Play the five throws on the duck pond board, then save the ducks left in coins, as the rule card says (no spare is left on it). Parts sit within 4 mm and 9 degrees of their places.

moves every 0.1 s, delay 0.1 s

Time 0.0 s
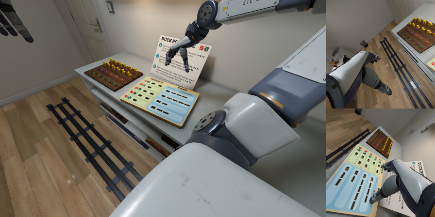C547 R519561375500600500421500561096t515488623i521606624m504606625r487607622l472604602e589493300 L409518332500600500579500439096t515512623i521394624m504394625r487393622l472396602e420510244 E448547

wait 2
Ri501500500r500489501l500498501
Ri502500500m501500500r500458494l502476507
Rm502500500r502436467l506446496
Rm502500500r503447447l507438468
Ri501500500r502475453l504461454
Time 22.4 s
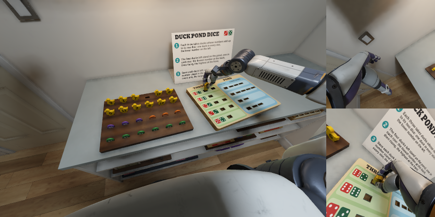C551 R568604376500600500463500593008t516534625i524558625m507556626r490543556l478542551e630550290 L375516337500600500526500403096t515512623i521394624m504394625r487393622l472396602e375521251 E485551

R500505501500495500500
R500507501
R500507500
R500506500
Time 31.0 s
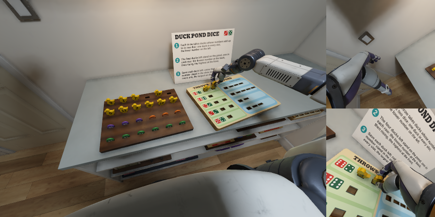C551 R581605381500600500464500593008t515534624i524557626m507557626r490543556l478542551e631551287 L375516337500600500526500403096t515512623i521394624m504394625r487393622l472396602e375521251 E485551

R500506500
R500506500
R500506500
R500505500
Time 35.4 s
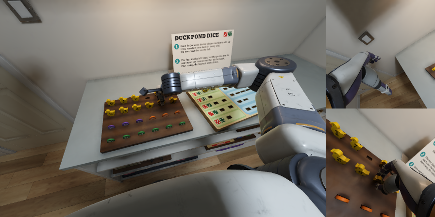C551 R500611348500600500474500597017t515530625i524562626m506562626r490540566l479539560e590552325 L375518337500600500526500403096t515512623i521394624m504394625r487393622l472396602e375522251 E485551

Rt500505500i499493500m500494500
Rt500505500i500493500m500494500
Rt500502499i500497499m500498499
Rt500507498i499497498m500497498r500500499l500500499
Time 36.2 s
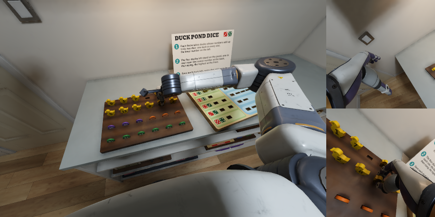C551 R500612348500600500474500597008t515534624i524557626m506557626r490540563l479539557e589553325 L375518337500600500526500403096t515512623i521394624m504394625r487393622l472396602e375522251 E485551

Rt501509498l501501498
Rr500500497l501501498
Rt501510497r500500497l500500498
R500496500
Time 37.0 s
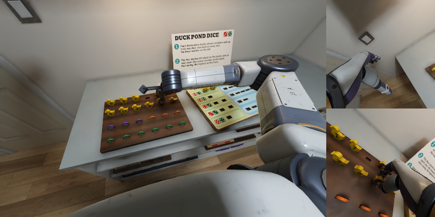C551 R500606348500600500474500597008t515534625i524556626m506557626r491541557l479540552e590551325 L375518337500600500526500403096t515512623i521394624m504394625r487393622l472396602e375522251 E485551

R528465506500498500500e528482484
R542474508500498500500e543487475
R551486510500498500500r500501499l500501499e547497469
R555495511500498500500e547504465
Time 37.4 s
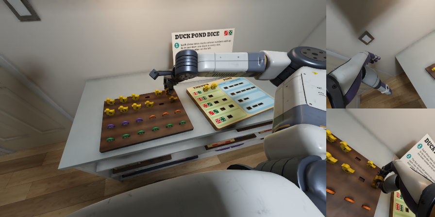C551 R512593351500600500472500596008t515534625i524556626m506557626r490542557l478541552e600543319 L375516337500600500526500403096t515512623i521394624m504394625r487393622l472396602e375521251 E485551

R556499511500498500500e546505461
R555500510500497500500
R555500511
R556500512500498500500
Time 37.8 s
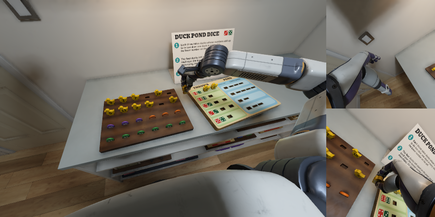C551 R535592355500600500468500595008t515534625i524556626m506557626r490542556l478542551e619545304 L375516337500600500526500403096t515512623i521394624m504394625r487393622l472396602e375521252 E485551

R556501511500498500500
R555501511500498500500
R554502510500498499500
R550509510500498499500
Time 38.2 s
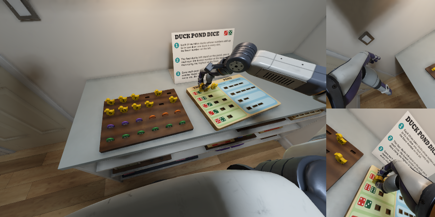C551 R557592360500600500466500594008t515534625i524556626m506557626r490542556l478542551e631548288 L375516337500600500526500403096t515512623i521394624m504394625r487393622l472396602e375521252 E485551

R542517508500498500500
R528524505
R514525503
R504518501t502510497r500501500
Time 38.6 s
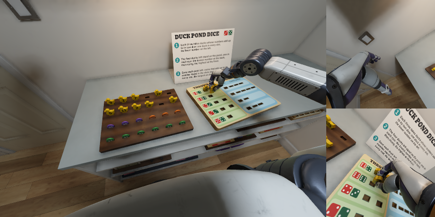C551 R572600363500600500463500593008t515534625i524556626m506557626r490542556l478542551e635550278 L375516337500600500526500403096t515512623i521394624m504394625r487393622l472396602e375521252 E485551

R501510501
hold
hold
hold
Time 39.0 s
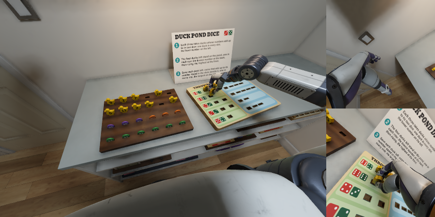C551 R573603363500600500464500593008t516534625i524556626m506557626r490543556l478542551e636551278 L375516337500600500526500403096t515512623i521394624m504394625r487393622l472396602e375521252 E485551

R499501500
R499504500500501500500
R500506500
R500506500500501500500
R500506500
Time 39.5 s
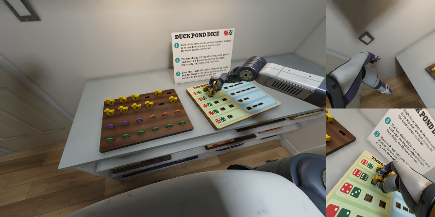C551 R573605363500600500464500593008t516534625i524556626m506557626r490543556l478542551e636551278 L375516337500600500526500403096t515512623i521394624m504394625r487393622l472396602e375521252 E485551

R500506500
R500506500
R500506500
R500506500
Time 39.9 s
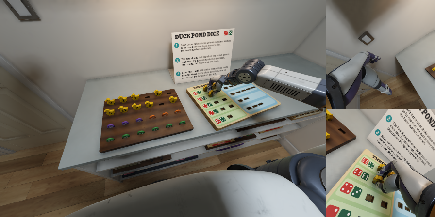C551 R573607363500600500465500594008t516534625i524556626m506557626r490543556l478542551e635551278 L375516337500600500526500403096t515512623i521394624m504394625r487393622l472396602e375521252 E485551

R500505500
hold
hold
Rt502508498i499495498m500496498
R500500500t501503499i499498499m500498499
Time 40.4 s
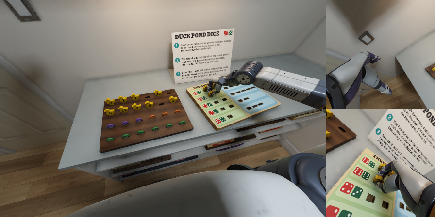C551 R573609364500600500465500594008t516534624i524556626m506557626r490543556l478542551e635551278 L375516337500600500526500403096t515512623i521394624m504394625r487393622l472396602e375521252 E485551

R500499500t500499500i500501500m500501500
R500498500t500497500i500503500m500503500
R500493500t500496500i500505500m500505500
R500486500t500486499i500516499m500515499r500499502l500500502
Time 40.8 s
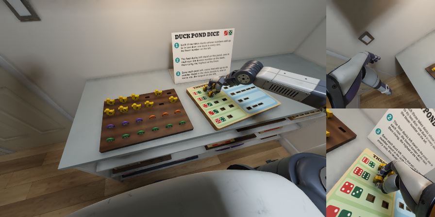C551 R573609363500600500465500594011t516532625i524558626m507558626r490543556l478542551e635551278 L375516337500600500526500403096t515512623i521394624m504394625r487393622l472396602e375521252 E485551

R496476500t499490500i500513500r500498506l501498505
R490471498m500509500r500499504l501497505
R473475494t499499500i499502500r500499503l501498505
R457484491500501500500t500501500r500498504l500500503e490493523 Le500500501
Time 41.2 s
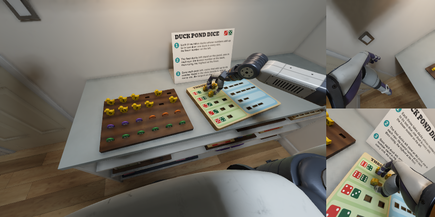C551 R571600363500600500465500594036t515521624i524572625m507572625r490541560l479540555e635551279 L375516337500600500526500403096t515512623i521394624m504394625r487393622l472396602e375521252 E485551

R447492489l500500502
R445496489500501500500l500500502
R445500488499502500500r500500502
R445501488
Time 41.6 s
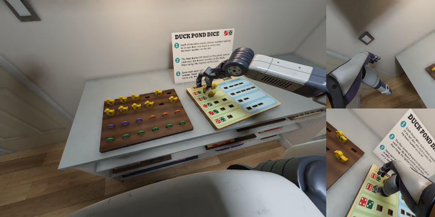C551 R552596359500600500466500594035t515522624i523572625m507572626r490539564l479540558e630548289 L375516337500600500526500403096t515512623i521394624m504394625r487393622l472396602e375521252 E485551

R445500488500501500500r500501501
R445500488500501500500r500501501e465492540
R444500487500501500500
R445500488500501500500
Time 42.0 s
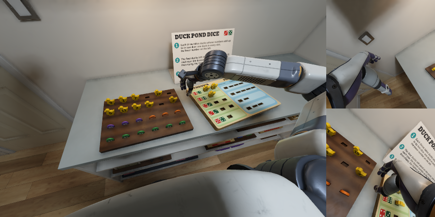C551 R529596354500600500468500595035t515522624i523572625m507572626r490540566l479540559e618546306 L375516337500600500526500403096t515512623i521394624m504394625r487393622l472396602e375521252 E485551

R446500488500501500500
R446500488500501500500
R445500488500501500500e446495530
R445500488500501500500e443495526
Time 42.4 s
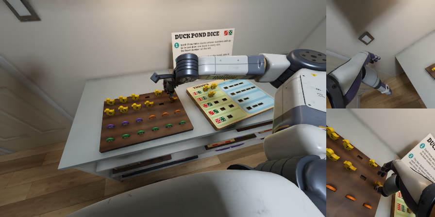C551 R507596348500600500469500595035t515522624i523572625m507572626r490540566l479540559e598545321 L375516337500600500526500403096t515512623i521394624m504394625r487393622l472396602e375521252 E485551

R445500488500501500500e443495521
R446501488e443498517 Le500500499
R448502488500501500500e444501513
R452502489e448499508
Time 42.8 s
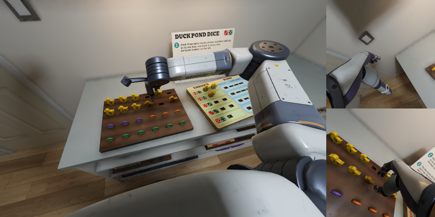C551 R485596344501600500471501596035t515522624i523572625m507572626r490540566l479540559e575543330 L375516337500600500526500403096t515512623i521394624m504394625r487393622l472396602e375521252 E485551

R461507490500501501500
R472508494500502501500
R485508497
R494506499501501500500
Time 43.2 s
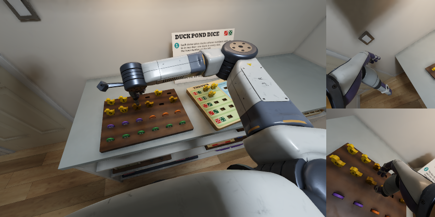C551 R469598340500600499473501596035t515522624i523572625m507572626r490540566l479540559e558544332 L375516337500600500526500403096t515512623i521394624m504394625r487393622l472396602e376521251 E485551

R499503500
hold
hold
hold
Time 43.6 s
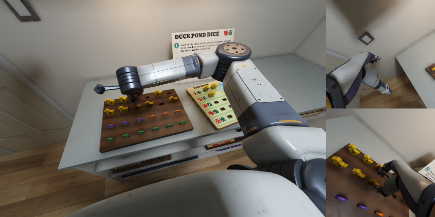C551 R467600339500600500474500597035t515522624i523572625m507572626r490540566l479540559e555545332 L375516337500600500526500403096t515512623i521394624m504394625r487393622l472396602e375521251 E485551

R500509500t500505500i500495500m500494500
R500518500
R500523500t500505500m500494500
R500522500t500504500i500495500m500494500
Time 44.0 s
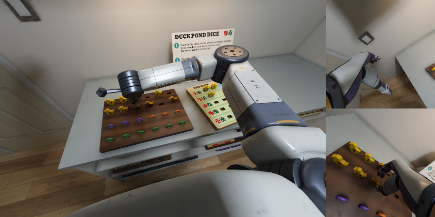C551 R467604339500600500474500596026t515526624i523567625m507567626r490540566l479540559e555547332 L375516337500600500526500403096t515512623i521394624m504394625r487393622l472396602e375521252 E485551

R500516500t500504500i500495500m500494500
R500509500t500504500i500495500m500494500
R500504500t500504500i500495500m500494500
Rt500504500i500495500m500494500
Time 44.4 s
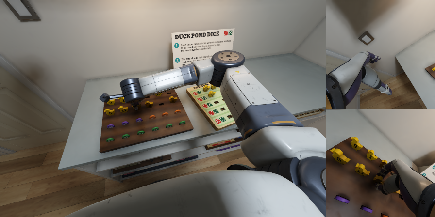C551 R467610339500600500474500596016t515530624i523562625m507560626r490540566l479540559e555551332 L375516337500600500526500403096t515512623i521394624m504394625r487393622l472396602e375521251 E485551

Rt500505500i500495500m500494500
Rt500505500i500495500m500498499
Rt499500500i500495500
Rt500504498i500499499m499496498
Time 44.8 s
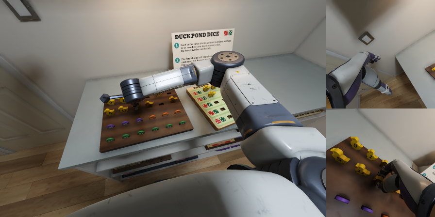C551 R467610339500600500474500596009t515533625i524557626m507557626r490540566l479540559e555551332 L375516337500600500526500403096t515512623i521394624m504394625r487393622l472396602e375521251 E485551

Rt500509497i499497498m499493498r500500498l500500499
Rt501512496r500500497l501500497
Rt501511497i499497499
Rr500500497
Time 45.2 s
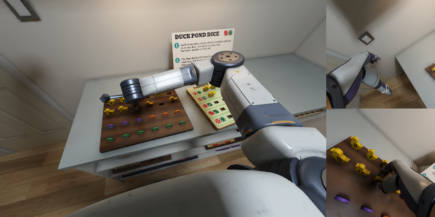C551 R467610339500600500474500596008t515533624i523557625m506556626r490540564l479540557e555551332 L375516337500600500526500403096t515512623i521394624m504394625r487393622l472396602e375521251 E485551

Ri499496499r500500497l500500498
R500499500l500500498
R500495500r500500497l500500498
R500490500m500494497r500500497l500501498
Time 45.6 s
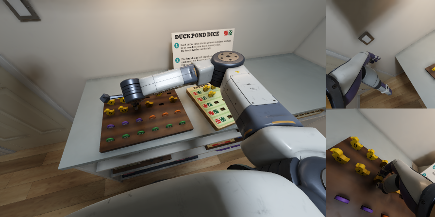C551 R467610339500600500474500596008t515534624i523557625m506556626r491540561l479540555e555551332 L375516337500600500526500403096t515512623i521394624m504394625r487393622l472396602e375521251 E485551

R500480500e502487500
R503471500r500501498l500501498e503480499
R515465501
R530466503499499500500
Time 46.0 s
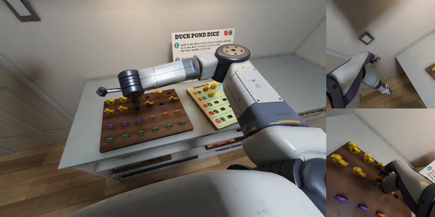C551 R468601339500600500474500596008t516533624i523557625m507555626r491541558l479541553e556546332 L375516337500600500526500403096t515512623i521394624m504394625r487393622l472396602e375520252 E485551

R544474505499498500500r499501499l500501499
R553487505e556494491
R557496506500498500500e560498486
R557499506r500501499l500500499e562500481
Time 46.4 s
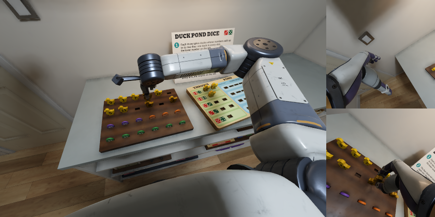C551 R486592341500600500472500596008t516533624i523557625m507555626r490542557l478542552e573542330 L375516337500600500526500403096t515512623i521394624m504394625r487393622l472396602e375521252 E485551

R557501506
R557500506500499499500
R558500506500498499500
R557500506500498500500e556504461
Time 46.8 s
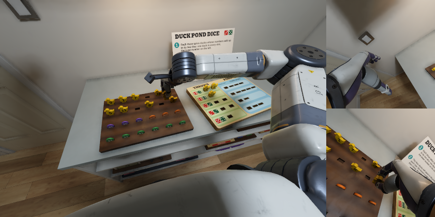C551 R509592344500600500470500595008t516533624i523557625m507555626r490542556l478542551e598543321 L375516337500600500526500403096t515512623i521394624m504394625r487393622l472396602e375521252 E485551

R557500506499498500500
R556500506
R557500506500499499500
R557500506500498500500
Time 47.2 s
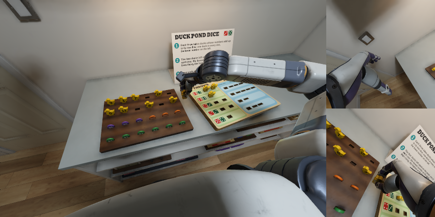C551 R532593347500600499468500595008t516533624i523557625m507555626r490542556l478542551e619546304 L375516337500600500526500403096t515512623i521394624m504394625r487393622l472396602e375521251 E485551

R557500505500498500500
R558500505
R557500505500499500500t499509497r500501499
R555502505500498500500
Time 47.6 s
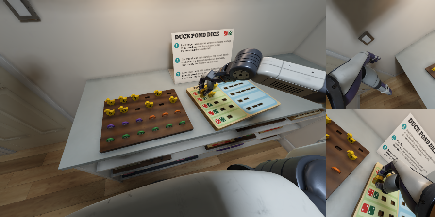C551 R556593349500600500466500594008t516533624i523557625m507555626r490542556l478542551e633549283 L375516337500600500526500403096t515512623i521394624m504394625r487393622l472396602e375521251 E485551

R552510505
R544517504500499499500
R529523503
R514524501500499500500
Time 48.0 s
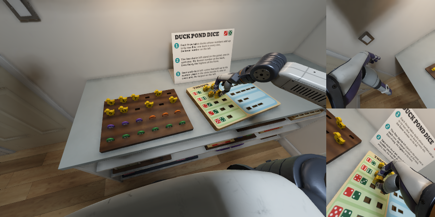C551 R575597351500600500464500593008t515533624i523557625m507555626r490543555l478542551e639551267 L375516337500600500526500403096t515512623i521394624m504394625r487393622l472396602e375521251 E485551

R504518500
R501511500
hold
hold
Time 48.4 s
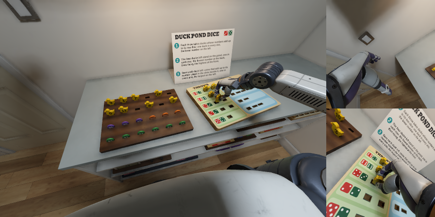C551 R578604351500600500463500593008t515533624i523557625m507555626r490543555l478542551e640551265 L375516337500600500526500403096t515512623i521394624m504394625r487393622l472396602e375521251 E485551

hold
R499501500
R499503501500499500500
R499505501500497500500
R500506501
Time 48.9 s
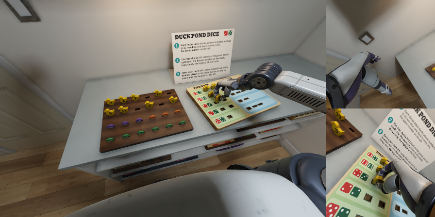C551 R577605351500600500462500593008t515533624i523557625m507555626r490543555l478542551e639551265 L375516337500600500526500403096t515512623i521394624m504394625r487393622l472396602e375521251 E485551

R500506500
R500506500
R500506500
R500507500
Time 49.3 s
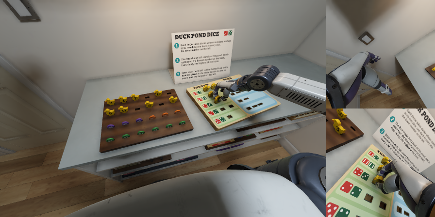C551 R577607351500600500461500592008t515533624i523557625m507555626r490543555l478542551e639551265 L375516337500600500526500403096t515512623i521394624m504394625r487393622l472396602e375521251 E485551

R500506500
R500505500
R500503500
hold
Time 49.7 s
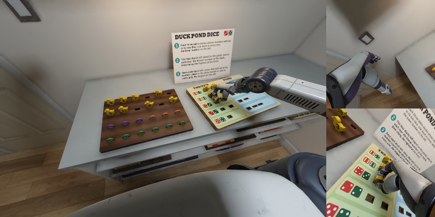C551 R577609351500600500461500592008t515533624i523557625m507555626r490543555l478542551e639551266 L375516337500600500526500403096t515512623i521394624m504394625r487393622l472396602e375521251 E485551

hold
Rt500508498m499495498
R500500500t500504499i500498499m500498499
Rt500499500i500501500m500501500
R500498501t500497500i500503500m500503500
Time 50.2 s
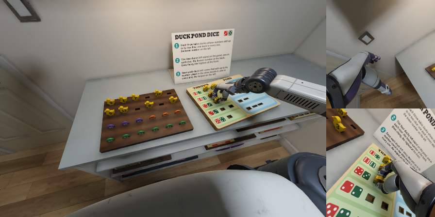C551 R577609351500600500461500592008t515533624i523557625m507555626r490543555l478542551e639551266 L375516337500600500526500403096t515512623i521394624m504394625r487393622l472396602e375521251 E485551

R500493501t500496500i500505500m500505500
R500486500t500487500i500514500m500517500r500499502l500499501
R496477499t500490500m500515499r500498506l501498505
R490471498t500494500m500510499r500498504l500498504
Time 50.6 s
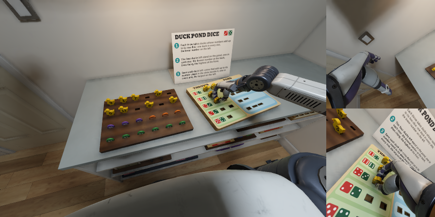C551 R577606351500600500461500592020t515528624i523562625m507562626r490543556l478542551e639551265 L375516337500600500526500403096t515512623i521394624m504394625r487393622l472396602e375521251 E485551

R473475497r500500505l501499506
R455484495500501500500r500499505
R445492494l501500504
R444497493500502500500r500499503l500500502e484496543 Le500501500
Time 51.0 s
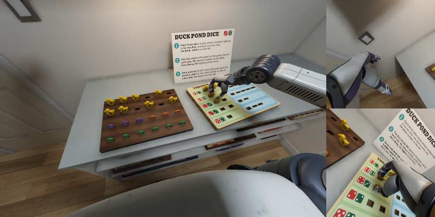C551 R567597350500600500461500592035t515521624i523572625m507572625r490541562l479539557e638551272 L375516337500600500526500403096t515512623i521394624m504394625r487393622l472396602e375521252 E485551

R443500493r500500502e479493547
R443500493500501500500
R444501493500501500500l500500501
R443500493500502500500
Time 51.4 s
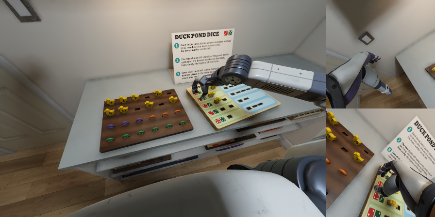C551 R544596347500600500463500593035t515521624i523572625m507572625r490540566l478539559e630548290 L375516337500600500526500403096t515512623i521394624m504394625r487393622l472396602e375521252 E485551

R444500492
R443500491500501500500m499500500e455492547
R444500491500501500500
R443499491500502500500
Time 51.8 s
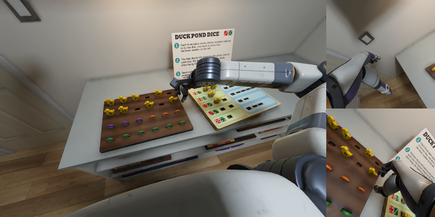C551 R521596344500600500465500594035t515521624i523572625m507572625r490540566l478539560e613546310 L375516337500600500526500403096t515512623i521394624m504394625r487393622l472396602e375521252 E485551

R443500491
R444500491e441495530
R445500492500501501500e441495524
R444500492500502501500e439497520
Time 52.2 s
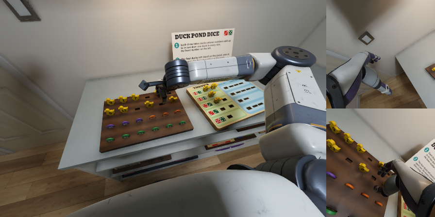C551 R498596340501600500467500594035t515521624i523572625m506572625r490540566l478539560e590544325 L375516337500600500526500403096t515512623i521394624m504394625r487393622l472396602e375521252 E485551

R444500492e439499515
R444500492500501500500e439498510
R444500492500501500500
R444500492500501500500
